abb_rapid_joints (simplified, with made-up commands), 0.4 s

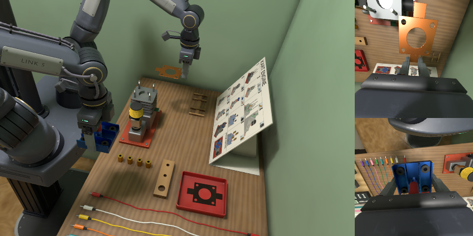R joints 19 -2 44 125 -18 66 34, 288 -156 1059, 0 0 -100, 1 100 0, 88. L joints -8 21 -8 93 -19 66 8, 469 255 1045, 1 0 -100, 0 100 1, 21. Torso joints 537. Base. Camera 543 -636 1623, -7 73 -68, 98 18 10
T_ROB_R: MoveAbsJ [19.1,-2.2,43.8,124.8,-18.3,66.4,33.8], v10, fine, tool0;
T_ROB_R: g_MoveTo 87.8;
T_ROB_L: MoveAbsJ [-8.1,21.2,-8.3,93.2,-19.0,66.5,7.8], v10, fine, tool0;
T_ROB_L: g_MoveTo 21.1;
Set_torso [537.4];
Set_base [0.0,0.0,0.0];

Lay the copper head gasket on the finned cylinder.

T_ROB_R: MoveAbsJ [19.1,-2.2,43.8,124.6,-18.2,66.6,33.7], v10, fine, tool0;
T_ROB_R: g_MoveTo 77.9;
T_ROB_L: MoveAbsJ [-17.8,14.2,-5.2,107.5,-20.6,64.3,22.4], v300, fine, tool0;
T_ROB_L: g_MoveTo 0.0;
Set_base [0.1,0.0,0.0];
